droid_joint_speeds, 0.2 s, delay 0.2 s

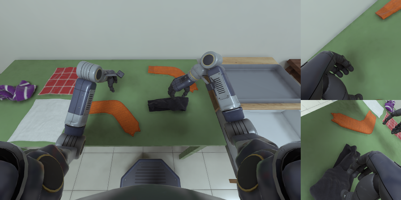R joints 35 48 -48 83 69 -104 -66, 476 -155 892, 1 -9 -100, -9 99 -9, 35, tips 15 22 124, 21 71 125, 4 72 125, -12 72 121, -27 74 110. L joints 34 36 -43 100 17 -89 16, 544 208 903, -1 0 -100, -100 0 1, 53, tips 15 -13 125, 21 -81 126, 4 -81 125, -13 -81 122, -27 -83 109. Torso joints 562. Base. Head 0 56. Camera 105 0 1411, 56 0 -83, 0 -100 0

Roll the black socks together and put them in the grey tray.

[0.06, -0.12, -0.10, 0.08, -0.14, 0.01, -0.03, 0.51, 0.000, -0.020, 0.000, 0.000, 0.025, 0.000, 0.000, 0.020, 0.000, 0.000, 0.025, 0.000, 0.000, 0.025, 0.000, 0.00, 0.00, 0.00, 0.00, 0.00, 0.00, 0.00, 0.45, 0.000, 0.000, 0.000, 0.000, 0.000, 0.000, 0.000, 0.000, 0.000, 0.000, 0.000, 0.000, 0.000, 0.000, 0.000, 0.000, 0.000, 0.000, 0.00, 0.00, 0.00]
